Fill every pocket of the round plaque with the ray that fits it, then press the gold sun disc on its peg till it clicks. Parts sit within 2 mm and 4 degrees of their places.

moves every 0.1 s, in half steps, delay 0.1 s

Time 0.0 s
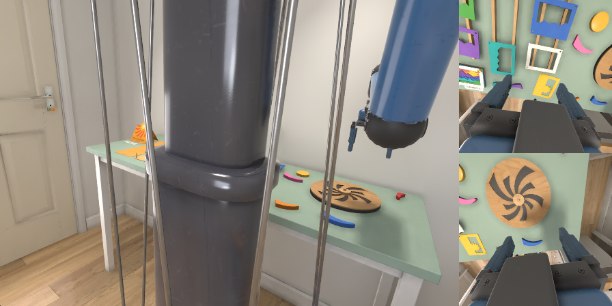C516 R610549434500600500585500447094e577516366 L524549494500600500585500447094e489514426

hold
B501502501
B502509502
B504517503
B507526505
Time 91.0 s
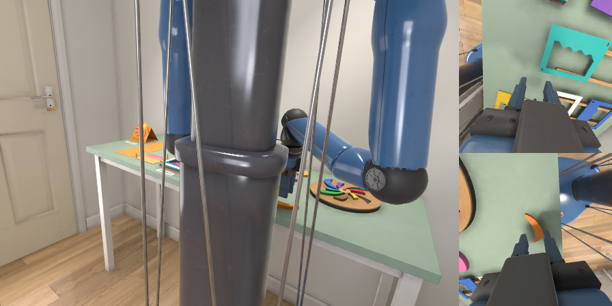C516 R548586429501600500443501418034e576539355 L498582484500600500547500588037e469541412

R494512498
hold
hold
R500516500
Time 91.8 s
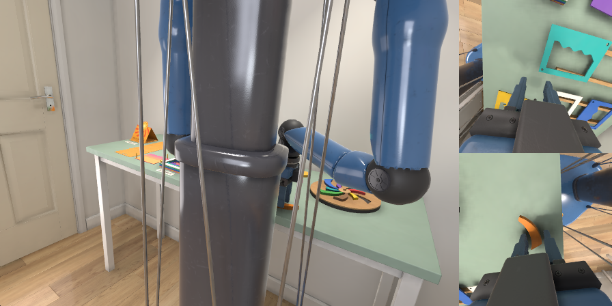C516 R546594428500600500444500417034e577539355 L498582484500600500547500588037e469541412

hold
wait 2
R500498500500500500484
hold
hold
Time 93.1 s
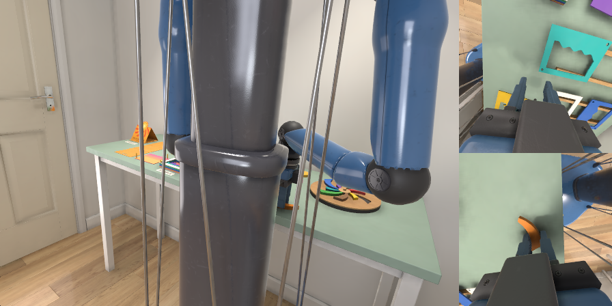C516 R546594428500600500444500417022e577539355 L498582484500600500547500588037e469541412

R510460501500492500500
R522456505500480500500
R547460511500456500500
R571466516500434500500
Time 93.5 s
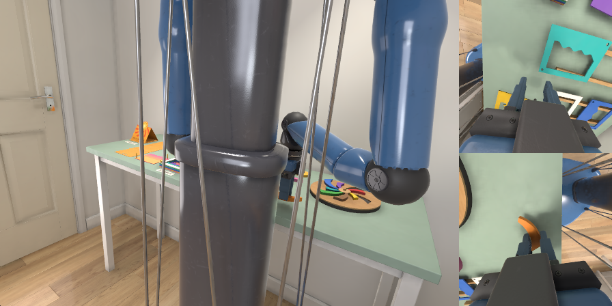C516 R549586429500600500450500413022e576539354 L498582484500600500547500588037e469541412

R583480516500424500500
R587494517501422498500
R586500519501422498500
R586502519501422498500
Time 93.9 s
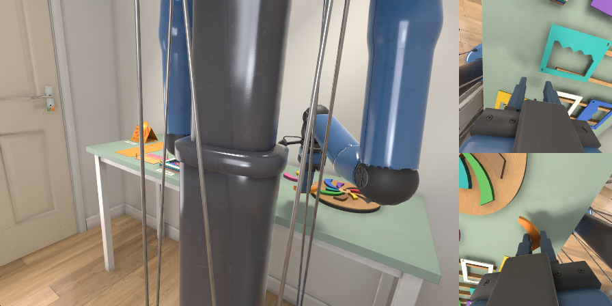C516 R566582432499600500502500400022e570539354 L498582484500600500547500588037e469541412

R588502519501422498500
R588500519501420496500
R588500519501418496500
R591502518499418497500
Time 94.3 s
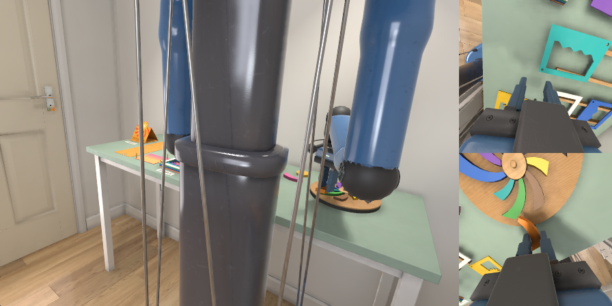C516 R585582436499600501558501419022e566540360 L498582484500600500547500589037e469541412

R595500519499414497500
R597500520501412498500
R592500520501418498500
R584500518501424498500
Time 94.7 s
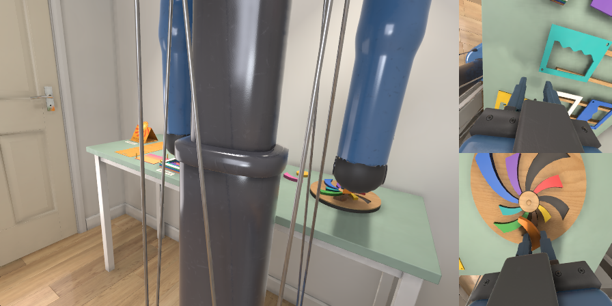C516 R605582440499600500595501470022e568541371 L498582484500600500547500588037e469541412

R567506515499440497500
R547512511499456497500
R527516506500474500500
R513516504500488500500
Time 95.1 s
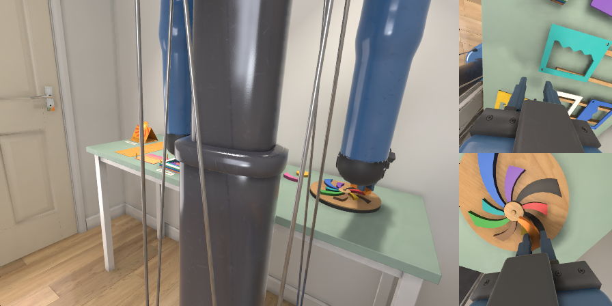C516 R620583443500600500599500516022e574541379 L498582484500600500547500588037e469541412

R504510501
hold
hold
R500500500
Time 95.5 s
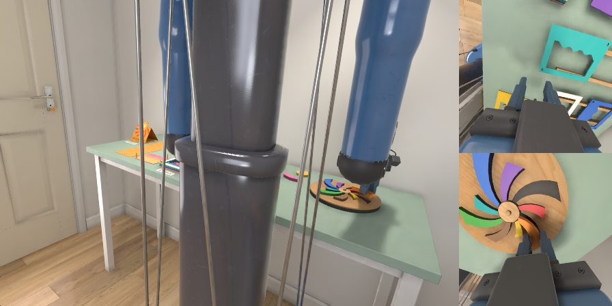C516 R622586443500600500598500521022e575540380 L498582484500600500547500588037e469541412

R500502500
R500512500502498501500
R498520499
R498518499
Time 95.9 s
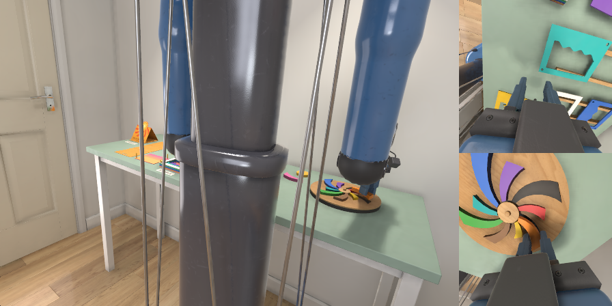C516 R622588443500600500598500522022e575540380 L498582484500600500547500588037e469541412

R500514500
R500508500
R500506500
R500504500
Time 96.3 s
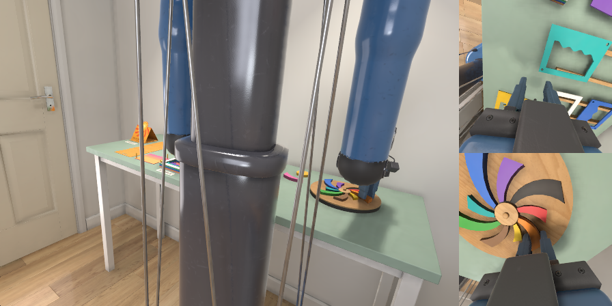C516 R622590443500600500598500522022e574541379 L498582484500600500547500588037e469541412

R501506498
hold
R500506500
hold
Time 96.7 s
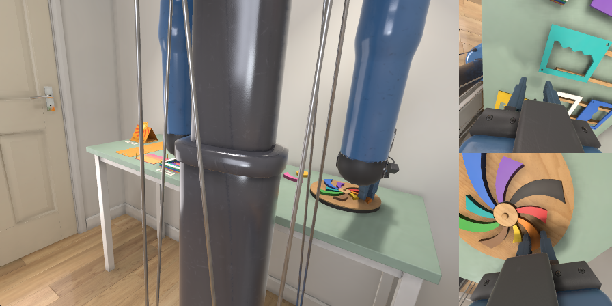C516 R622591443500600500598500522022e574541379 L498582484500600500547500588037e469541412

R500502500
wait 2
R500502500500500500510
R500502500500500500509
hold
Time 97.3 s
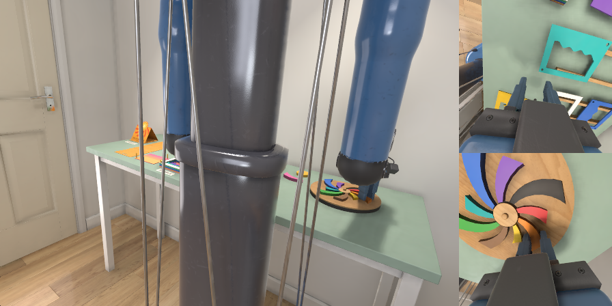C516 R622591443500600500598500522022e574541379 L498582484500600500547500588037e469541412

hold
R500492500
R500480500
R500472500
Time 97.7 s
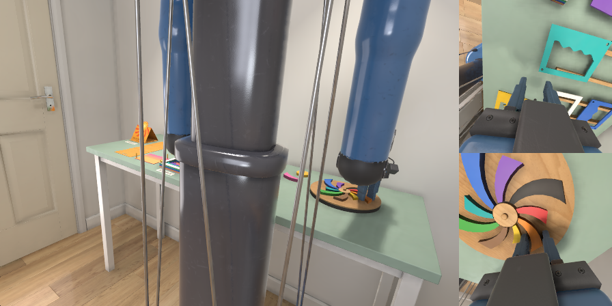C516 R622591443500600500598500522031e574541379 L498582484500600500547500588037e469541412

R500468500
R500474500
hold
R500498500
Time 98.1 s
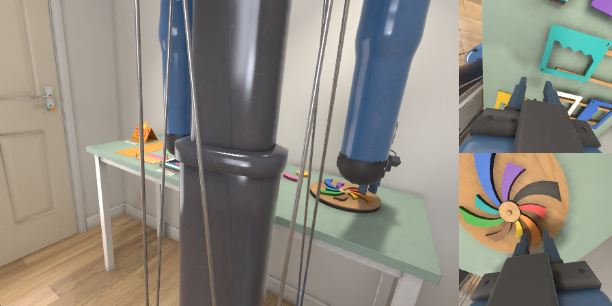C516 R622585443500600501598500522031e575540380 L498582484500600500547500588037e469541412

hold
hold
R483496514500500500507
R465492531500498500500
R447492548
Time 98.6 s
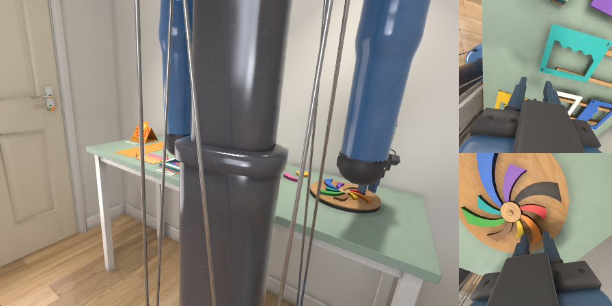C516 R620585444500600500598500522031e575540380 L498582484500600500547500588037e469541412

R433496561500498500500
R418498575500498500500
R407500584500496500500
R404500585
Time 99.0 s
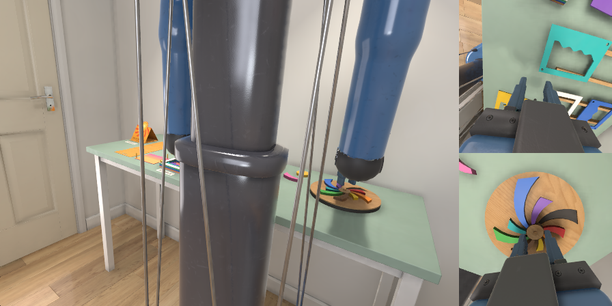C516 R603584460501600500597499524038e575539388 L498582484500600500547500588037e469541412

R404500585499498502500
R404498587501496503500
R405498588
R413498577502498501500
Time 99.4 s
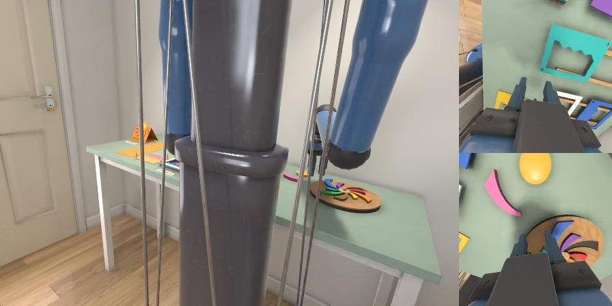C516 R585584477500600500597500526038e573537399 L498582484500600500547500588037e469541412

R424500568
R444506552499498502500
R461514536
R477518520502498501500
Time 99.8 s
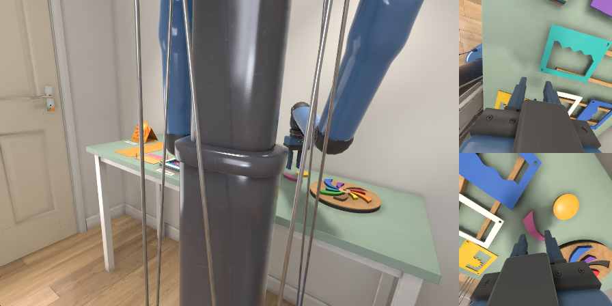C516 R569584492500600499596500527038e569532412 L498582484500600500547500588037e469541412

R488518511
hold
R500502500
hold
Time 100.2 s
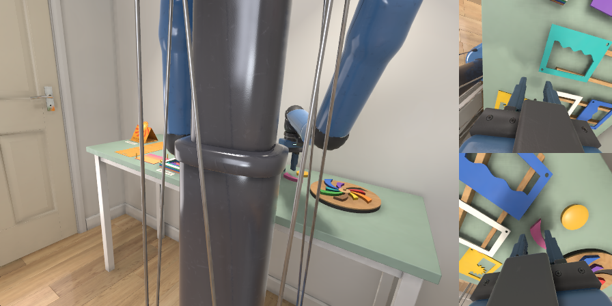C516 R565588495500600500596500528038e568531415 L498582484500600500547500588037e469541412

hold
R500518500
R500534500
R500530500
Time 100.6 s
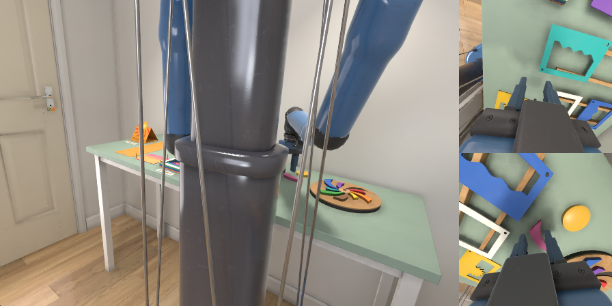C516 R565591495500600500596500528038e568531415 L498582484500600500547500589037e469541412

R502518501
R500510500
hold
hold
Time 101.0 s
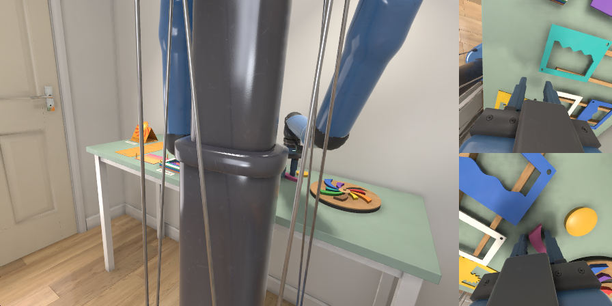C516 R565594495500600500596500528038e568531415 L498582484500600500547500588037e469541412

hold
R501500498500500500484
hold
hold
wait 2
